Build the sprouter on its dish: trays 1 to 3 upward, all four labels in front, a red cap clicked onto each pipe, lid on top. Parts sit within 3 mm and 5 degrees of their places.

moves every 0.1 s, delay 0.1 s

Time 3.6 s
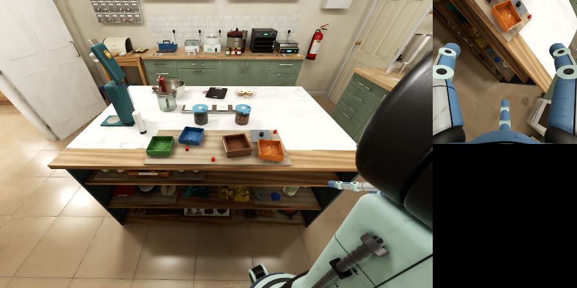C542 R600590324486568572594487531142t500418647i571541647m429541647e533508263

hold
B505499500
B517498500
B531496500
B545495500
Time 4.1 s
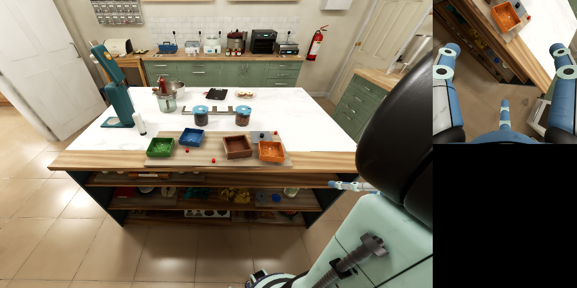C542 R600589324486568572594487531142t500418647i571541647m429541647e532508263

B553494500
B554494500
B548494500
B538495500
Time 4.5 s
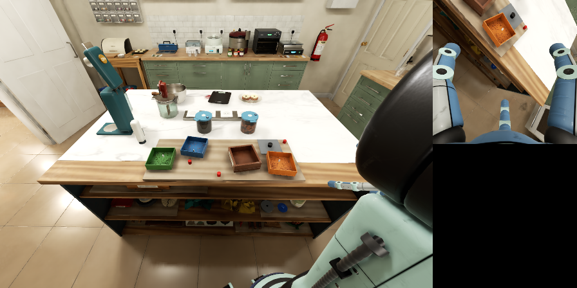C542 R600590324486568572594487531142t500418647i571541647m429541647e533508262

B524497500
hold
hold
hold
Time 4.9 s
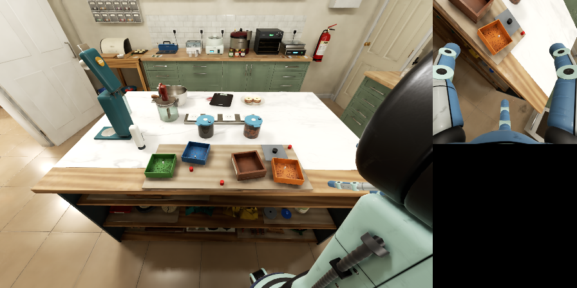C542 R600590324486568572594487531142t500418647i571541647m429541647e533508263

hold
hold
hold
hold
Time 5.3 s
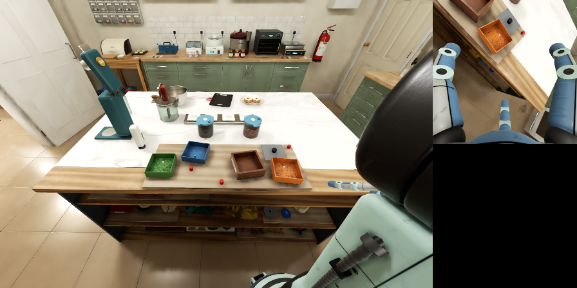C542 R600590324486568572594487531142t500418647i571541647m429541647e533508263

hold
Rt500498499i502501499m498501499
Rt500490495i509505495m491505495
Rt500481488i518510489m483510489
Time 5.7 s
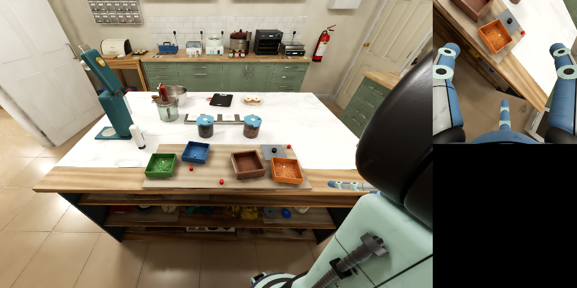C542 R600590324486568572594487531142t500417646i572541646m428541646e533508263

Rt500477483i521512484m479512484
Rt500482485i517510486m483510486
hold
hold
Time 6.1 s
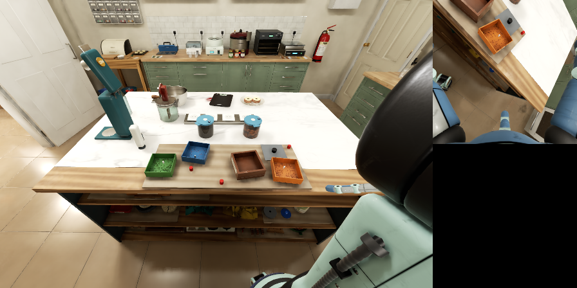C542 R600590324486568572594487531142t500393629i593554631m407553631e533508263

hold
R499501501t500501501i499500501m501500501
R492505507497499503500t500512510i488493508m511493508
R484510515493498506500
R478515522490498507500t500511509m510494507
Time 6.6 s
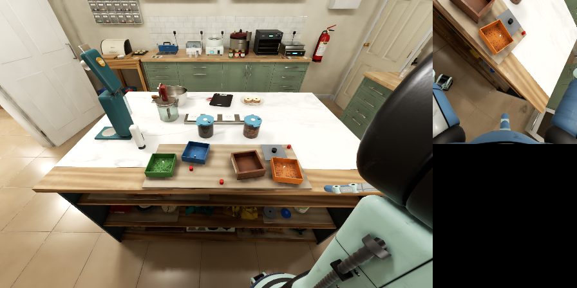C542 R599591325484569570594489532142t500394630i593554631m407554631e533508263

R473518527488498508500t500506504i498499501m503499501
R470520529486498509500t500502501i497498502m504498503
R469520529485498508500t500511505i484491509m517491509
R469520529484499506500t500503502i496498503m504498503
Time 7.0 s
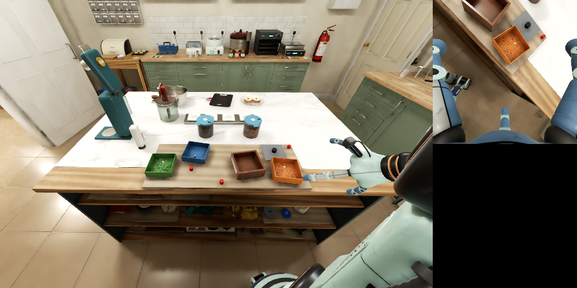C542 R587598336473578557594507535142t500405638i584548637m417548637e538508263

R469519530484499505500t500513506i484491507m516491507
R469519530484499503500t500496499i506503498m494503497
R469519531483500501500t500495498i506503497
R468519531483500499500i509505496
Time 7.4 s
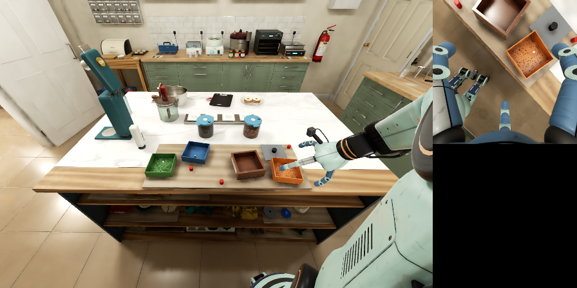C542 R571609350467588532592523532142t500412642i575543643m426543643e547509273

R468518531484500497500
R468518531485501495500m498501499
R468518530486502492500
R467518531488502489500
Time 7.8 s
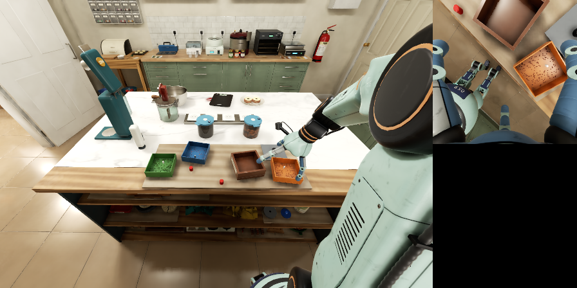C542 R557617363472596510594525525142t500406640i581546640m420546640e549513289

R467517531491502487500
R469515528495503487500
R473513524499503488500
R479510518501502490500
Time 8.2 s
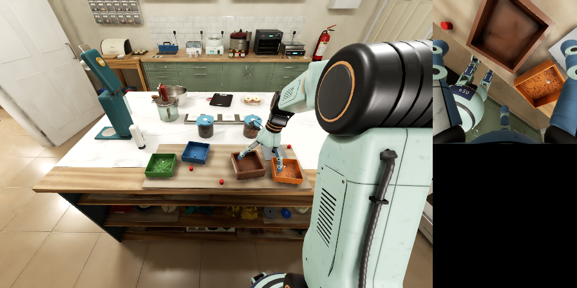C542 R545624375489599498597511520142t500406640i581547640m419547640e545518300

R485507513502501493500
R493503507
hold
hold
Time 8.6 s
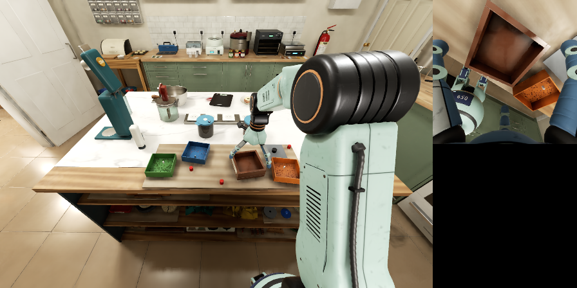C542 R538627381500600500598500518142t500406640i581547640m419547640e541522305

hold
hold
hold
R501511503
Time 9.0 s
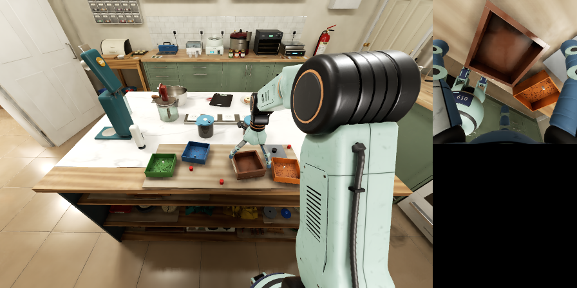C542 R538627381500600500598500518142t500406640i581547640m419547640e541521305

R502522505500501499500
R502526505
R501524503t500506503i495497503m504498503
R500521500
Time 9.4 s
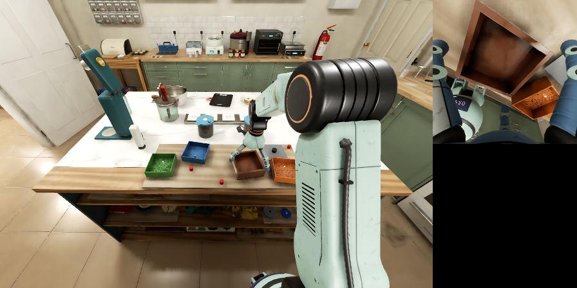C542 R539637383500600500599500517142t500408640i580546640m420546640e541525310

R500517500t500502501i498499501m502499501
R500510500t500504502i494497503m506497503
Rt500501501i499500501m502499501
Rt500504502i493496504m508495504
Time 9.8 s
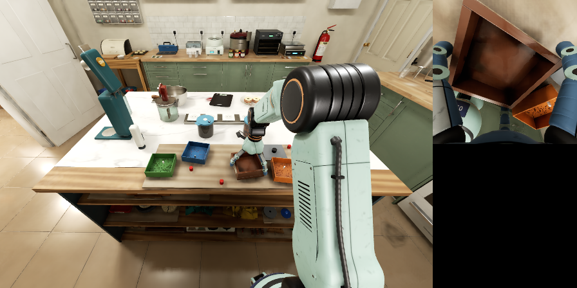C542 R539642383500600500598500517142t500413643i575543643m425544643e540527312

Rt500509503i486492505m515491506
Rt500515505i478487507m523487508
Rt500517505i474486507m526486507
hold
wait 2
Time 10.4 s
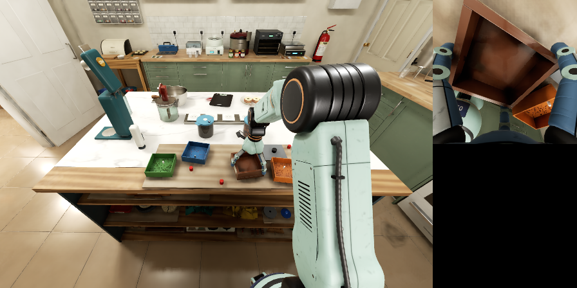C542 R539642383500600500598500517142t500417645i572541645m428540645e540527312

hold
R500499500
R500498500
R500496500
R500494500
R500494500
hold
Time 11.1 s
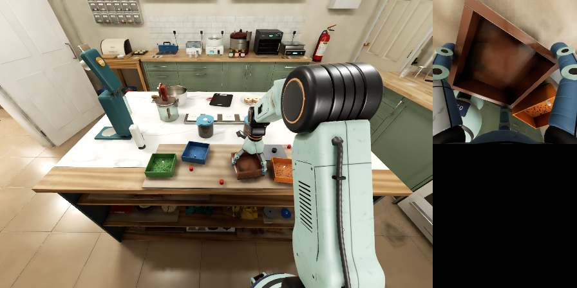C542 R539641382500600500598500517142t500417645i572540645m428540645e540527312

R500496500
hold
R500496500500499501500t500519505i469485507m531485507
R500496500500496501500t500523505i464482506m536482506
R500495500500491500500i463482506m538482506
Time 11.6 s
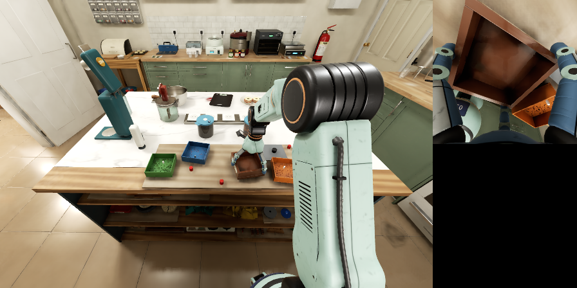C542 R539640383500600500598500520142t500418645i572540645m429540645e540526312

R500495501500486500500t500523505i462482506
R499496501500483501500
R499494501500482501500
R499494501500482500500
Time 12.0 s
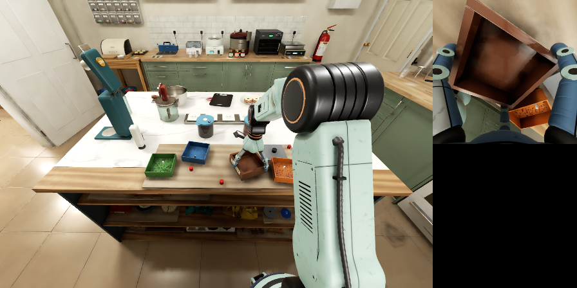C542 R539640383500600500592500540142t500419645i572541645m429541645e540526312

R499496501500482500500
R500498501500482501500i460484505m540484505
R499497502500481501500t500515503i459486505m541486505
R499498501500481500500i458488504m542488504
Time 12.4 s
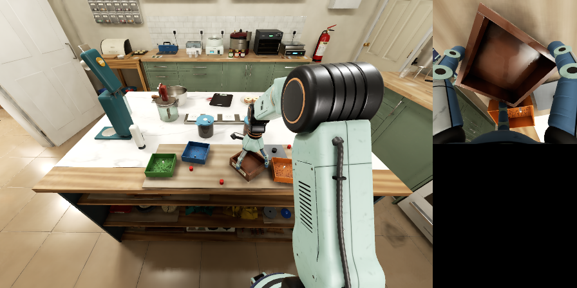C542 R539639384500600500577500564138t500428648i571536646m429535646e540526312

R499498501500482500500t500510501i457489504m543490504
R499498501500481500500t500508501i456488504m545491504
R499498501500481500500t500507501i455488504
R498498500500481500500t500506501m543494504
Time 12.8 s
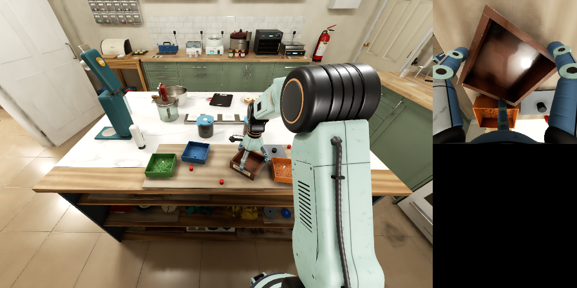C542 R538639385500600500556500583135t500431649i571536646m429534646e540527312

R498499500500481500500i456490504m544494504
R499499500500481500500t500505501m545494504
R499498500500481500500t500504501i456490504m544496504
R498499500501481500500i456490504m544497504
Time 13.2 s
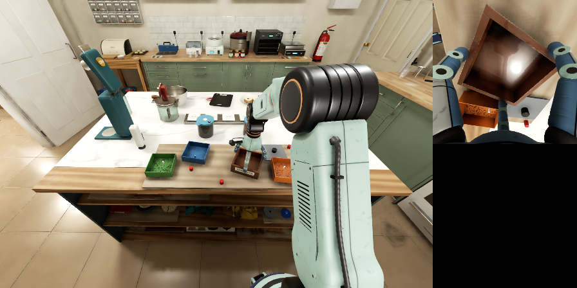C542 R537639385500600500527500596136t500430649i570537646m429535646e540527313

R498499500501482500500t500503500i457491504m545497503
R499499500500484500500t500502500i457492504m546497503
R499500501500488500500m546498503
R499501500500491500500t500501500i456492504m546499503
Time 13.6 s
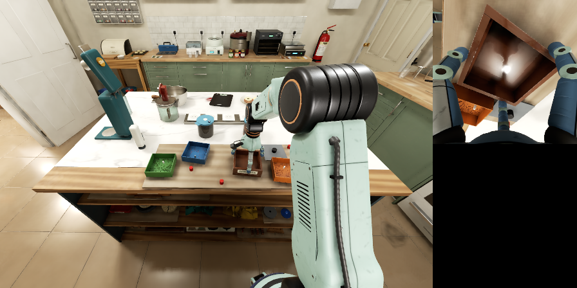C542 R537639385500600500506500600136t500430649i570538646m429535646e540527313

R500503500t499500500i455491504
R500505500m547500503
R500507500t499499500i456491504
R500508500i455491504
